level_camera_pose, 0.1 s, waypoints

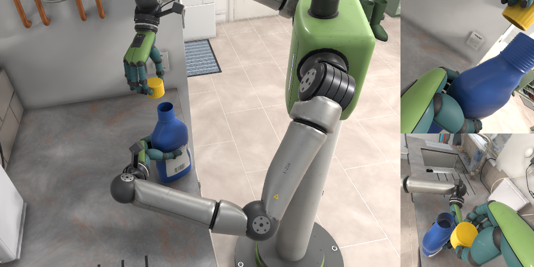R -152 551 798, 21 97 -12, -52 1 -86, 41, tips 15 20 124, 21 76 126, 3 76 125, -12 69 122, -27 86 110. L -127 732 747, 76 34 55, 59 -1 -81, 61, tips 15 -7 124, 20 -83 126, 4 -82 125, -13 -82 121, -28 -81 109. Camera 1761, -4 68 73, 100 5 0
R462638450521597488448501414041t500500500i500500500m500500500r500500500l500500500 L468683437576534555559499419061t500500500i500500500m500500500r500500500l500500500

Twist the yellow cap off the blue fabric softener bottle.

R456642461515597481421500438027t504537486i499475493m501486496l500501500 L461682432576533556560499420082t500510499i500487500m500486500r500486500l500488499
